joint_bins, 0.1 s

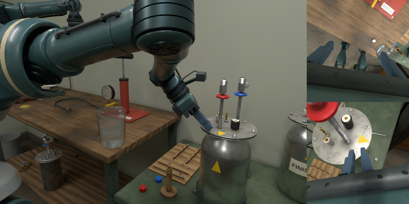R joints 48 111 -69 129 46 -78 -69, 278 -582 984, 14 -66 -74, -97 -23 2, 15. L joints 118 12 -97 72 -63 98 -120, 484 27 1175, 0 0 -100, 0 -100 0, 110. Torso joints 414. Base. Camera -317 -609 1231, 91 31 -29, 32 -95 0

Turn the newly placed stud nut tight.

128 126 130 125 129 127 126 33 128 128 128 128 128 128 128 255 128 128 128 128
